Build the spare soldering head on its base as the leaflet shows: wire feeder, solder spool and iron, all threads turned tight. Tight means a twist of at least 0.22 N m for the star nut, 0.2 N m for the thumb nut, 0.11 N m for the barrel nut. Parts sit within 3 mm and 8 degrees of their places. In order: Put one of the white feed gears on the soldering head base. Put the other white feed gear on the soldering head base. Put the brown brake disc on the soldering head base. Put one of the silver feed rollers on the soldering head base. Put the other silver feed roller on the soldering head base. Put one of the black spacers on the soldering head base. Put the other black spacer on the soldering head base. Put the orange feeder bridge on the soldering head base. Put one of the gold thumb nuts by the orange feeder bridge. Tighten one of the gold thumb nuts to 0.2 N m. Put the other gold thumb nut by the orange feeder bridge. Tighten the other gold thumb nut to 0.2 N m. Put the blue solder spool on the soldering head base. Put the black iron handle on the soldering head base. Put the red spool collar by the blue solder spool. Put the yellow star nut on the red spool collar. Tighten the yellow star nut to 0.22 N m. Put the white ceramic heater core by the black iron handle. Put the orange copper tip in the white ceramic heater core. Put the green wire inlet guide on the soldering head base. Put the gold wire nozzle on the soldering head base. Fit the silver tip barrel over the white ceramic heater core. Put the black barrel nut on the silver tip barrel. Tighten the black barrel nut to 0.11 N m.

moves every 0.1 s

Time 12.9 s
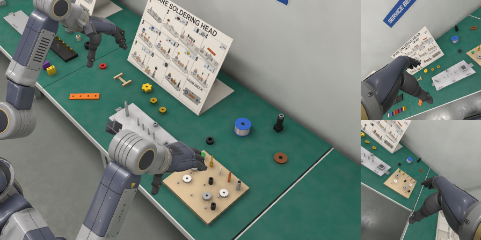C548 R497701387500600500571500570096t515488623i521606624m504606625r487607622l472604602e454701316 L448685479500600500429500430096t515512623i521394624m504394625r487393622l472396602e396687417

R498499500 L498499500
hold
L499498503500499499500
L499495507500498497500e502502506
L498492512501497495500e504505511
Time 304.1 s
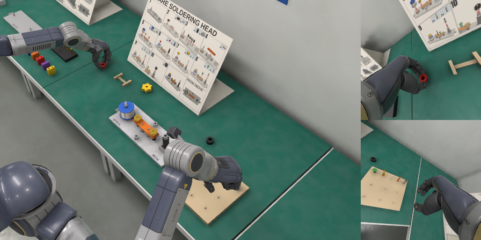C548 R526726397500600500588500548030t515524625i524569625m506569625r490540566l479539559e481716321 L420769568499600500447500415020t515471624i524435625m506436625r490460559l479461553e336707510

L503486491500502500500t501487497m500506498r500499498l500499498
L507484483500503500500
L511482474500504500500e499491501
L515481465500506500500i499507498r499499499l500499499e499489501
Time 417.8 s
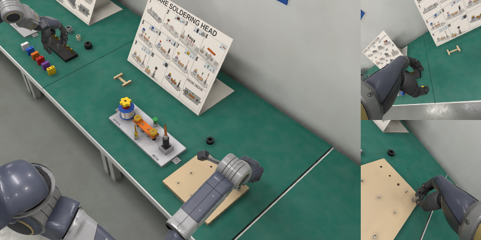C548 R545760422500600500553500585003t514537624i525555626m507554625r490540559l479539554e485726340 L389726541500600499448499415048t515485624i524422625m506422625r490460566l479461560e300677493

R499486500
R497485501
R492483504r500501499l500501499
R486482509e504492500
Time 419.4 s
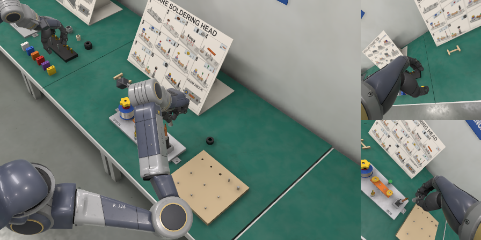C548 R491726458502600503553496584001t514538624i524556626m506552624r490543556l478542551e494710365 L389726541500600499448499415048t515485624i524422625m506422625r490460566l479461560e300677492

R487499507t503509498m501500500
Rt503507498i498491497m501501500
hold
hold
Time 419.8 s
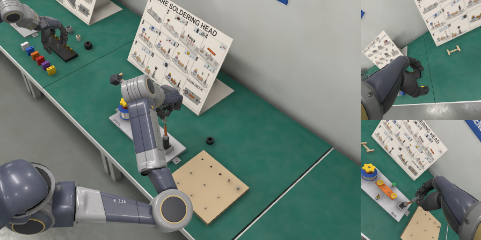C548 R488726460502600504554496584002t514538624i525556626m506553624r490543556l478542551e494709368 L389726541500600499448499415048t515485624i524422625m506422625r490460566l479461560e300677492

Rm500499500
hold
R500500498
R501500498
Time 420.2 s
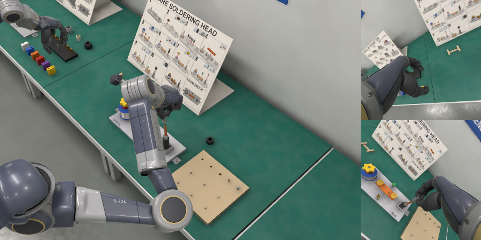C548 R488726460502600504553496584002t514537624i525555626m506553625r490543556l478542551e494710367 L389726541500600499448499415048t515485624i524422625m506422625r490460566l479461560e300677492

hold
R500500499
hold
hold
R500499498501500501500
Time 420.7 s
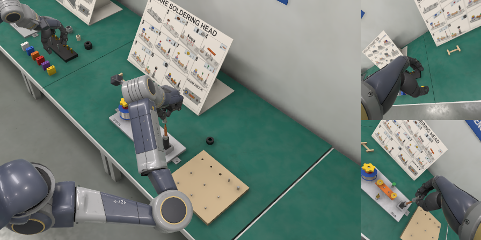C548 R488726460502600504553496584002t514537624i525555626m506553625r490543556l478542551e494710367 L389726541500600499448499415048t515485624i524422625m506422625r490460566l479461560e300677492

R501499497503500502500
R501500497503500502500
R500501498501500502500
R500502499
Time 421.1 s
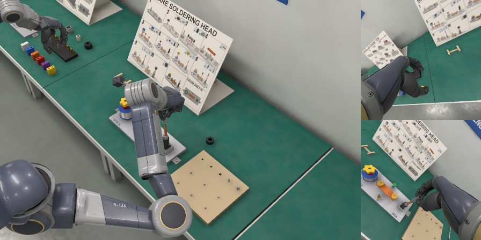C548 R488727460498600506554495584002t514537624i525555626m506553625r490543556l478542551e494712366 L389726541500600499448499415048t515485624i524422625m506422625r490460566l479461560e300677492

R500504499t504508498
R500505499
R499505499
R499505498
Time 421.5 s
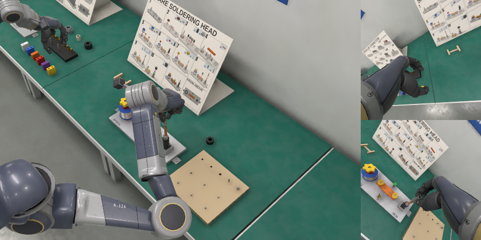C548 R488729460499600506554495584002t515537625i525555626m506553625r490543556l478542551e494713365 L389726541500600499448499415048t515485624i524422625m506422625r490460566l479461560e300677492

R500505498
R500505499
R500505499
R500505499
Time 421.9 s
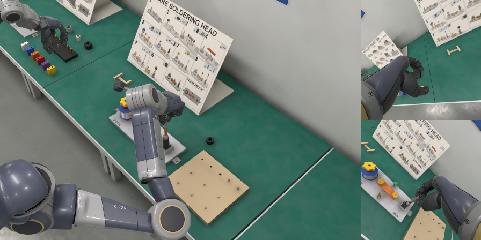C548 R488732460498600506554496584002t515537625i525555626m506553625r490543556l478542551e493715365 L389726541500600499448499415048t515485624i524422625m506422625r490460566l479461560e300677492

R500505499m500501501
R500505498
R499504498
R499504499
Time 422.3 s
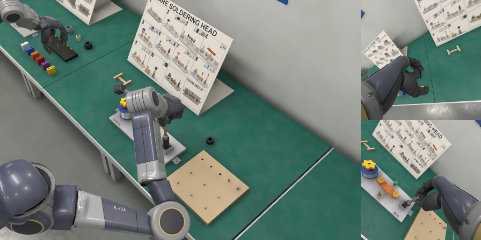C548 R488734459498600506554495584002t515537625i525556626m506554626r490543556l478542551e493716364 L389726541500600499448499415048t515485624i524422625m506422625r490460566l479461560e300677492

R500505499
R500505499m500499500
R500505499e500500498
R499505499
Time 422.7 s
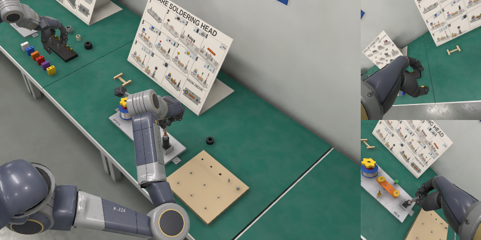C548 R488737460499600506554496584002t515537625i525556626m506553626r490543556l478542551e492717363 L389726541500600499448499415048t515485624i524422625m506422625r490460566l479461560e300677492

R499505499
R499505499
R500505499
R500505498
